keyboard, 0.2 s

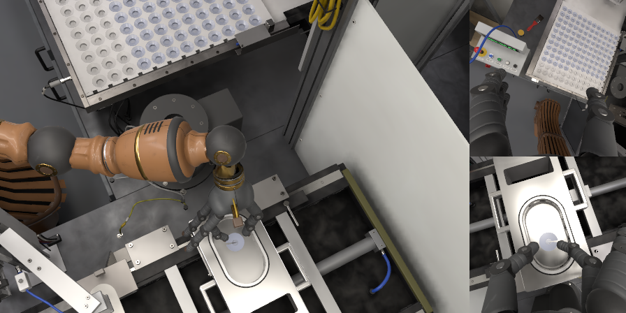R 58 1065 238, 12 86 -50, -97 0 -24, 29, tips 0 -24 145, 23 103 129, 0 23 146, -23 100 131. L -607 883 1121, 39 89 24, 70 -12 -71, 126, tips 0 76 145, 23 -74 147, 0 -74 147, -23 -74 147. Camera 1575, 5 93 36, 100 -5 0

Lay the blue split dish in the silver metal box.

R> a4 r5 w10 k1 q1 z43 thumb 0 -12 0 middle 0 12 0
